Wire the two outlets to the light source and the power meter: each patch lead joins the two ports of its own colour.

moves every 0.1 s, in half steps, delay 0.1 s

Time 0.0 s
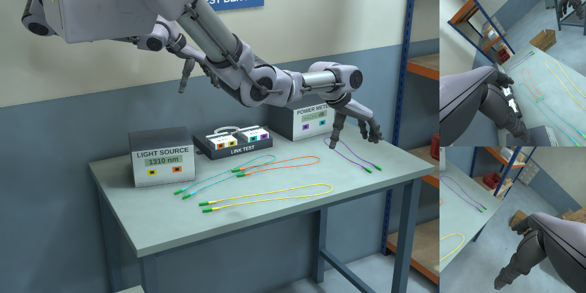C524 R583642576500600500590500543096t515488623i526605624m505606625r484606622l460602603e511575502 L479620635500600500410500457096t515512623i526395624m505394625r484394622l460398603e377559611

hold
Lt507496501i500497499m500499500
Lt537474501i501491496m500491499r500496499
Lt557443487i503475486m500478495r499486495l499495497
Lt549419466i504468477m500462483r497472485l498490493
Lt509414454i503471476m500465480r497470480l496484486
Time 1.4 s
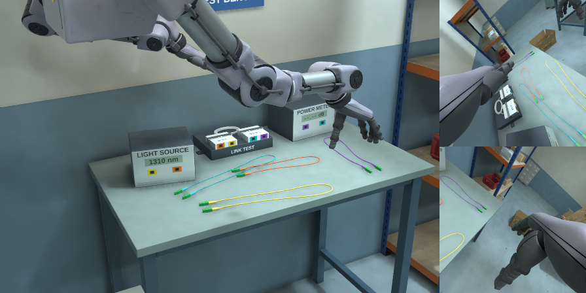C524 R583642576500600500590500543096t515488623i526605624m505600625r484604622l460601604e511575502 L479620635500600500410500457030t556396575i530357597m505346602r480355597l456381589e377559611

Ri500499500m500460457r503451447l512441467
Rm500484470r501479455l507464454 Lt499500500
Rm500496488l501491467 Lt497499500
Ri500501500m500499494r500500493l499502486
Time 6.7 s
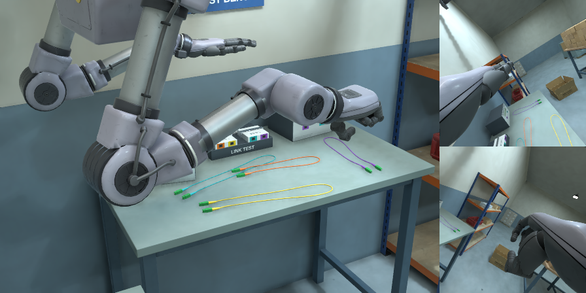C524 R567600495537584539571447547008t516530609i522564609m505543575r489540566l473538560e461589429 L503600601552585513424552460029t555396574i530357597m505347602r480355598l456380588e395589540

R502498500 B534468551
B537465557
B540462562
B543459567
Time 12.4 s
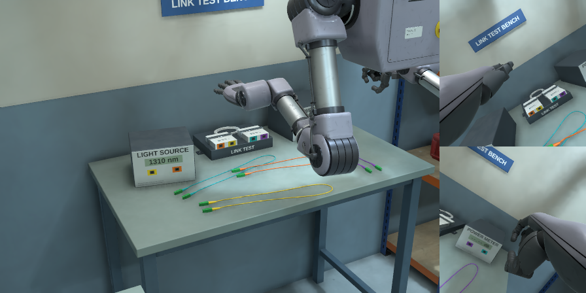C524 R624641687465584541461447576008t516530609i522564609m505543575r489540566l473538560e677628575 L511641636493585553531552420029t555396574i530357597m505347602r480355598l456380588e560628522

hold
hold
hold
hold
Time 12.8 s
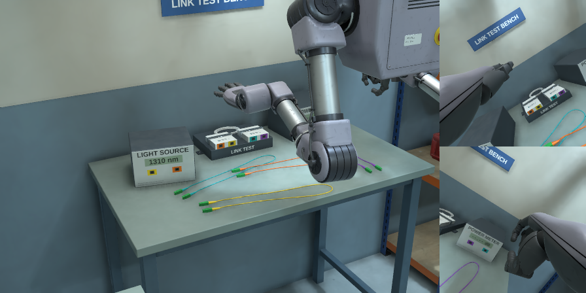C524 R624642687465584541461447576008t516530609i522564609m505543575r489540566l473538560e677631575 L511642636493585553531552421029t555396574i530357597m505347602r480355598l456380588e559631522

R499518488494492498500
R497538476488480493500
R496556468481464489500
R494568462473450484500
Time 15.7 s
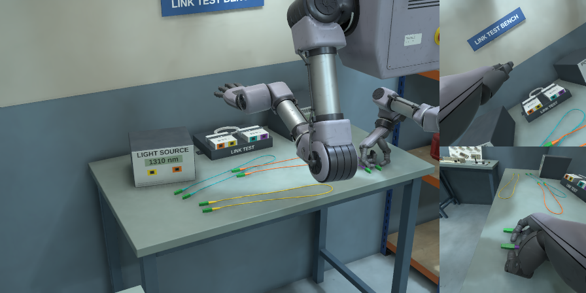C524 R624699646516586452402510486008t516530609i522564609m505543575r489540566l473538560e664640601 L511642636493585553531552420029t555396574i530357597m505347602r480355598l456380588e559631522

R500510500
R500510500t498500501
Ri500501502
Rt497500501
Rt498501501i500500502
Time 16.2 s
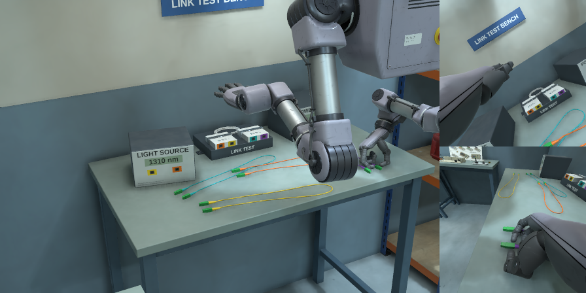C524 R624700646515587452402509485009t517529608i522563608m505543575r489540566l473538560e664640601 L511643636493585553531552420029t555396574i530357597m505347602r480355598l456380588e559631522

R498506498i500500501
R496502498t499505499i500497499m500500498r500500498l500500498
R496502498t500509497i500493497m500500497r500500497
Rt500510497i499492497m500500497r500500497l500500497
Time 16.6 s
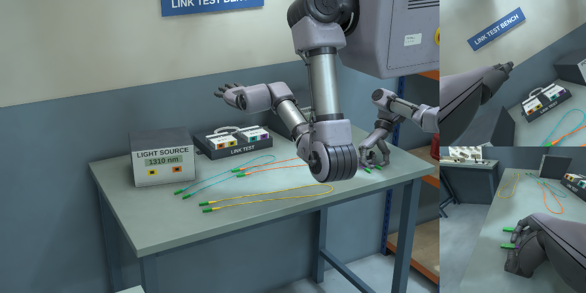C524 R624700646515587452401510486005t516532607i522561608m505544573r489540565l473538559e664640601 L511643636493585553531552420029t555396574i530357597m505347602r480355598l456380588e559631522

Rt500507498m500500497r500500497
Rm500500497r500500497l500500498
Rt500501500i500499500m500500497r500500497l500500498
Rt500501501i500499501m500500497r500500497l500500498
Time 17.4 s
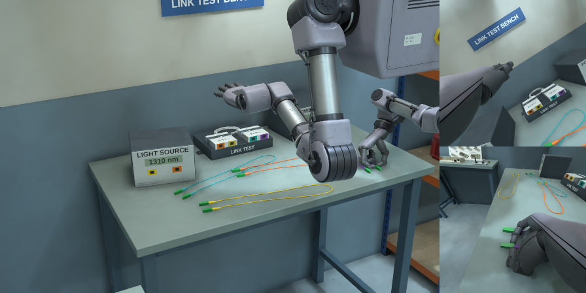C524 R623700646515587452402510486000t516537607i522557608m505544566r488541558l473538553e663640601 L511642636493585553531552421029t555396574i530357597m505347602r480355598l456379587e559631522

Rt500504499m500501498r500501499 Ll500500499
Ri500496499r500501499l500501499 Ll499497496
Ri500495498
Ri499496498l500501499
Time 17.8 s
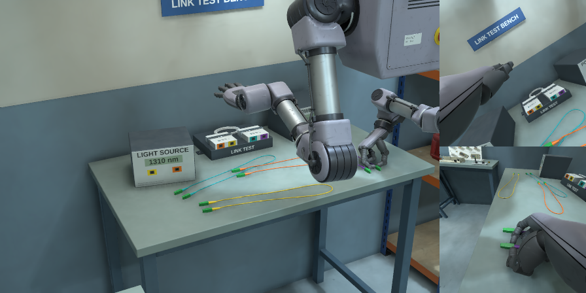C524 R623699646516587452402510486000t516537607i522556609m505545563r488543556l472539552e663640601 L511642636493585553531552420029t555396574i530357597m505347602r480355598l456381589e559631522

Rt501505499i500495498
R500500500t501506498i500494497
R500492500t501507497i500493496
R500482500i500494497
R500468500t500503499i500496499
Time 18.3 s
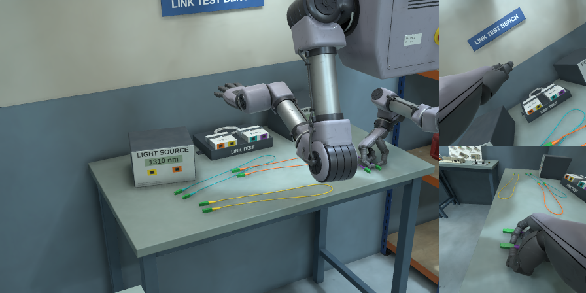C524 R623698646516586452402510486000t516537607i522556609m505545563r488543556l472540551e663640601 L511642636493585553531552420029t555396574i530357597m505347602r480355598l456380588e559631522

R500458500
R500454500i500496498
R500458498t501504499
R500474498
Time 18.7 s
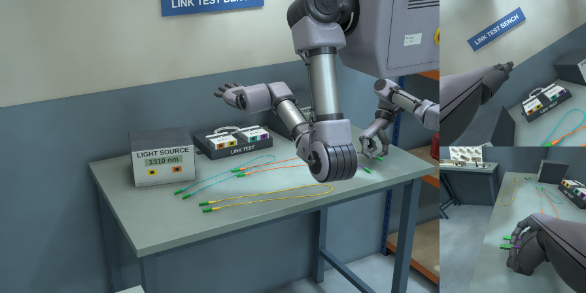C524 R624689646516587453402510486000t515537608i522556609m505545563r488543556l472540551e665640600 L511642636493585553531552420029t555396574i530357597m505347602r480355598l456380588e559631522

hold
hold
hold
R492498505492516494500t501508496i499493496m500500501r500500501l500500501 L507506518498506500500
R481496509483532485500t502512494i499489493 L517514541498512502500
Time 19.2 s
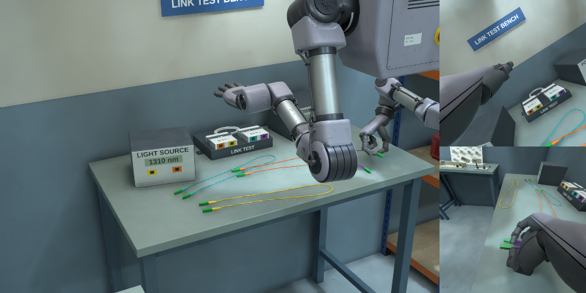C524 R623687646516587452402510486000t515537608i522556609m505545563r488543556l472540551e666639600 L511642636493585553531552420029t555396574i530357597m505347602r480355598l456380588e559631522

R475496516477544481500i499488493 L531522576496526504500
R471496518473552480500t502512494m500500499 L544528599492542507500
R467496520471554480500t503515492i499486491r500500499l500500499 L547528609489554509500
R467496522469554480500t504518490i499484489 L551530615489562509500
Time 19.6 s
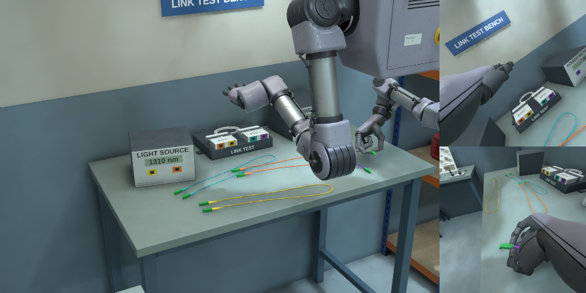C524 R618686648509576435403523513000t515538608i522556609m505545564r488543557l472540552e664640602 L517647650499587550514549414029t555396574i530357597m505347602r480355598l456380588e562638540

R467494522467554480500t504520488i498481487 L547530611490564507500
R466494524467554480500t505522486i499479484 L545530607488564507500
R466496526467552482500t505524484i498477482 L544530603487564509500
R466496530467552482500t506525483i498476481 L546532605487564509500
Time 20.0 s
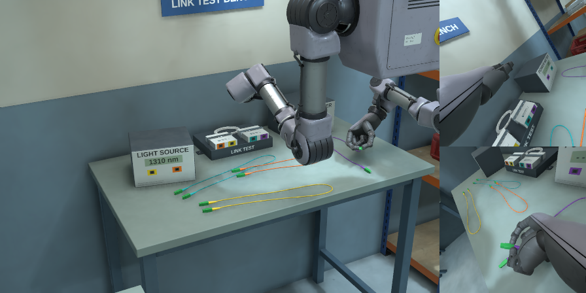C524 R610684652489558419420544542000t515538608i522556610m505545563r488543556l472540551e662640606 L528654674514591539469541414029t555396574i530357597m505347602r480355598l456380588e554640570

R468494534465552482500 L546532603489558509500
R468494534463554484500 L546532601490554507500
R470496534465552486500 L543532589492544505500
R470498536465550486500 L535530576494532506500
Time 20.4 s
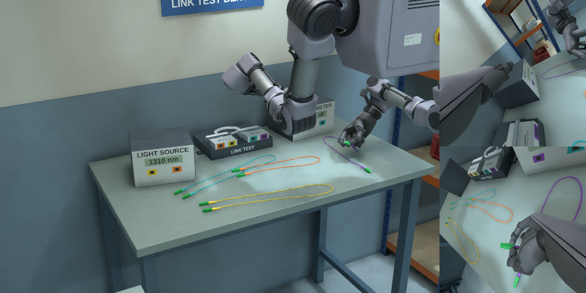C524 R602682659462538416447566553000t515538608i522556610m505545563r488543556l472540551e661640610 L539662696522595522432531434029t555396574i530357597m505347602r480355598l456380588e548630601

R470498538461552484500 L525536552496522504500
R471498540461552486500 L512540529498512502500
R473500540459550487500 L503538508
R475500543459550487500 L500530500
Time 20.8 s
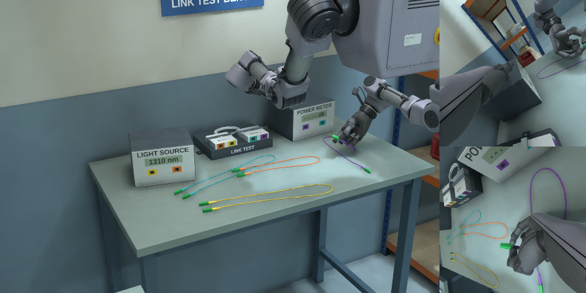C524 R594681668435521427475585547000t515538608i522556610m505545563r488543556l472540551e658640613 L544669708523596514420527447029t555396574i530357597m505347602r480355598l456380588e544619618

R477502547459550487500 L500528500
R477504547459550489500 L500532500
R479502547459548489500 L500530498
R479504547457548489500 L500528496m500500501l500500499
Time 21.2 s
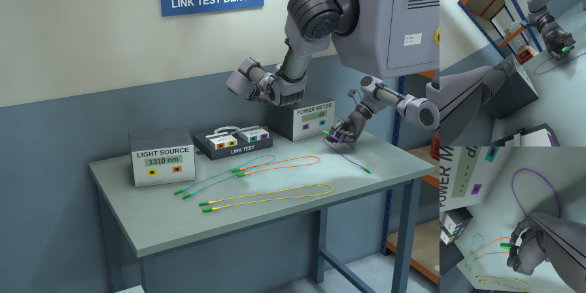C524 R588681679413508451496597523000t515538608i522556610m505545563r488543556l472540551e656640617 L544676708522596514420527447029t555396574i530357597m505347602r480355598l456379587e543617619

R481506547458546491500 L502532492m500501502r500499499
R485508545458544491500 L505536490m500503504
R487510545460540494500 L505534490m500503504l500499498
R488512539466534494500 Li500503504m500505506r500503503l500499499
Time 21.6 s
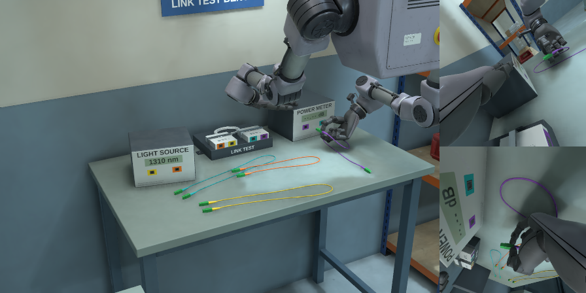C524 R583682690402504482505599490000t515538608i522556610m505545563r488543556l472540551e653639622 L544679708525595518420531448034t555396574i531353592m505342596r479352593l456378586e541617618

R490510529478524495500 L505524488490500507500i499506508m500506507l500499499
R493508520488512497500 Li499507509m500506508r500504505
R498504508496504500500t505522486i498479483m500501499r500501499 L505522490m500510512r501505506l500500499
Rt504517489i499483487m500501498l500501499 Li499506508m500511513r501508509l500501500
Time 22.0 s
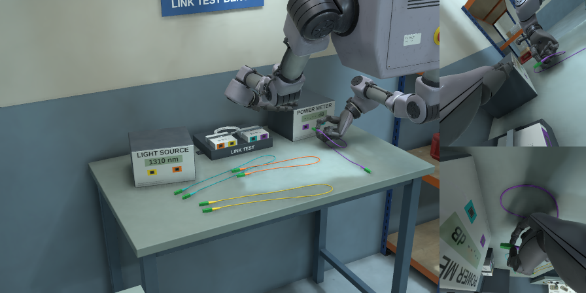C524 R580684698400505499505596471000t515538608i522556610m505545563r488543556l472540551e650638627 L544680708526595519421532448035t555396574i531352591m505341595r479351592l455376584e541618618

Rt503513493i499487491r500501499 Li499507509r501507507l500501500
Rt503512494i499488492 Li499508510r501508509l500501500
Rm500500501 Li499509510m500511512r501509510l500500498
Li499509510m500511512r501510511l500499497
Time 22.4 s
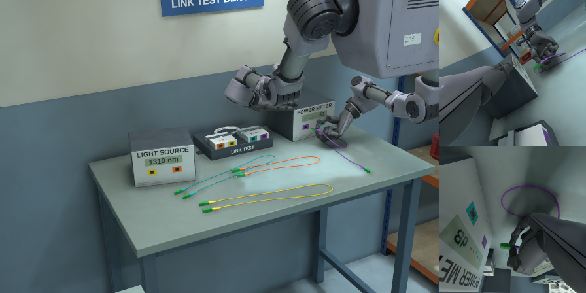C524 R580684699400505500504596471000t515538608i522556610m505546561r488544555l472541550e650638627 L545679708527594520421533448034t555396574i531353592m505342597r480353593l456378585e541617618

R502502494 Li499510511m500511512r501509510l500499496
Li499511512m500511512r501509510l499498495
R502502494r500499501l500499501 Lm500511512r501507508l500499497
Li498512512m500512513l500501502
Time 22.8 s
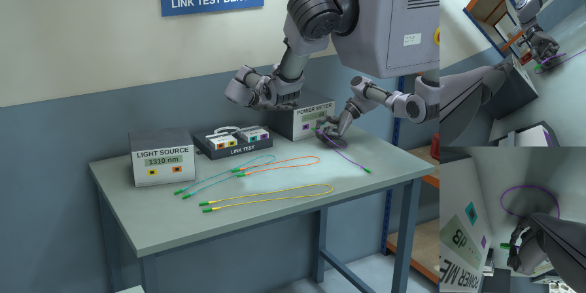C524 R580684699400505500504596471000t515538608i522556610m505546562r488544555l472541550e650638627 L545679708527594520421534449032t555396574i531354594m505344598r480354595l456377583e541617618

Li498512513m500512513r501508509
Li498513513m500513514
R498504502502500498500 Lm500514514r501508509
R491510511506498498500 Lm500514515r501509509
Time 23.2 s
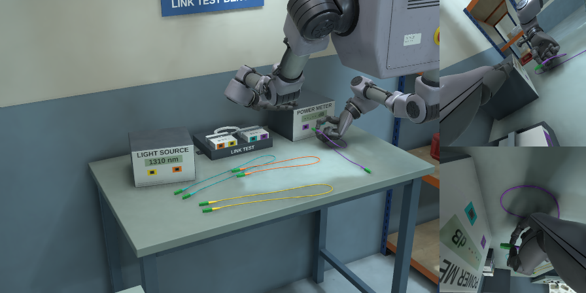C524 R580684698400505500504596471000t515538608i522556610m505546562r488543556l472540551e650638627 L545679708528594520421534449031t555396574i530355595m505344599r480354596l456378585e540617618

R483512521508496498500 Li498513513m500514515
R482510527508496498500 Lm500515514r501508509
R484504527506498498500 L501530486m500515514
R489502519504500498500
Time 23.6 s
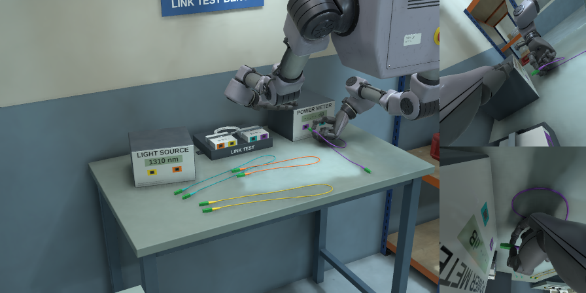C524 R577686703400505497506597477000t515538608i522556610m505546562r488543556l472540551e646637632 L545679709528594520421534449030t555396574i530356596m505345601r480355597l456378585e540617618

R493502512 Lr501507507
R496502506500504498500
R498502504
Rt504515492i499485490 Lr501507507
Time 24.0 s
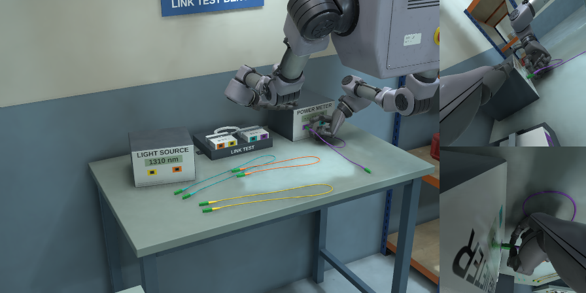C524 R575687707400507498507597479000t514538608i522556610m505546562r488543556l472540551e644635635 L545679709528594520421535449030t555396574i530357597m505346601r480356598l456378585e541618618

R498500500t505517490i499483487 Lm500515514
Rt505521487i499481486 Li498513512
Rt505523485i498479484
Rt506525483i498477481
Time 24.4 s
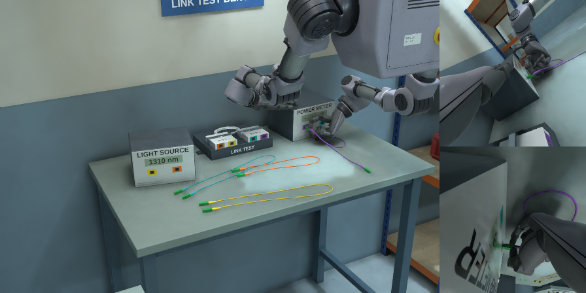C524 R575687707400507499507597479000t514538608i522556610m505546562r488543556l472540551e643635635 L545679709528594520421535449030t555396574i530357597m505346601r480356598l456378585e541617618

R498496500t506526482i498476480 Lm500515514
R496494502500502500500
R494492506500504502500 Lr501506506
R492492507500504502500 Li498512511
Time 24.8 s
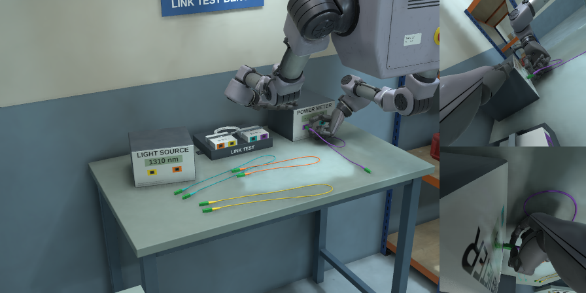C524 R575686708400507500507597478000t513539608i522556610m505546562r488543556l472540551e643635635 L545678709528594520421535449030t555396574i530357597m505346602r480356598l456378585e541617618

R491490509500504500500
R489488513
R487490515502504502500 Lm500515515
R487490515502504502500t509523484
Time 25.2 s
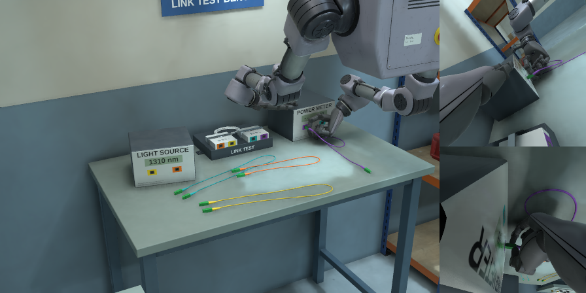C524 R574686709400507502507597477000t511540607i522557611m505546562r488543556l472540551e642635636 L545679708528594520422535448030t555396574i530357597m505346601r480356598l456378585e541617618

R489490511 Lr501506506
Ri498474478 Lm500514514
Lm500514513r501506506
hold
R491490509
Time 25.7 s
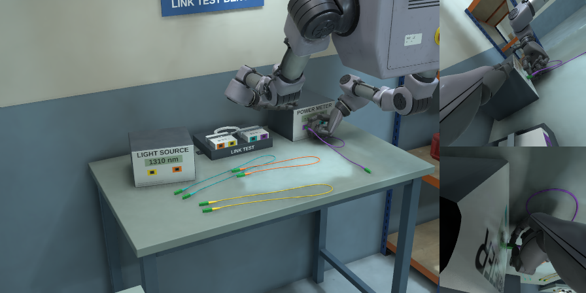C524 R574686709400507504506597477000t511541607i522557611m505546562r488543556l472540551e642635636 L545679708528594520422535448030t555396574i530357597m505346601r480356597l456378585e541617618

R496494504502502500500 Lm500516515
R502500498500502500500
R504500494498500500500 Lr501506507
R504500492t509524483 Lm500517515
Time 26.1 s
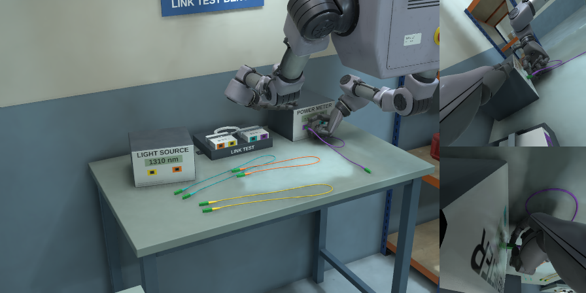C524 R574686709400507505506597476000t511540607i522557611m505546562r488543556l472540551e643635635 L545679708528594520422535449030t555396574i530357597m505346601r480356598l456378585e541617618

Li498512512
R502502492
Lr501505506
hold
Lm500517515r501506506
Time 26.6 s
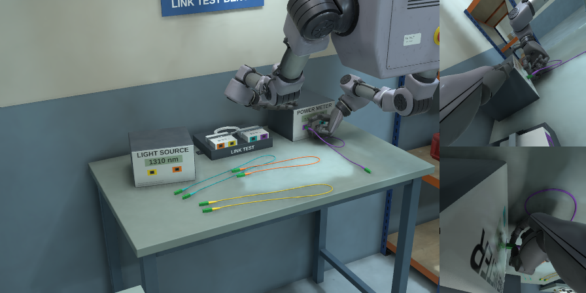C524 R574686709400507504506597476000t512540607i522557611m505546562r488543556l472540551e643635635 L545678709528594520421535449030t555396574i530357597m505347601r480356598l456378585e541618618

R502500494 Lr501508508
R500496498 Lr501508507
R496494502 Lm500517516r501504504
R494492506 Li499511511
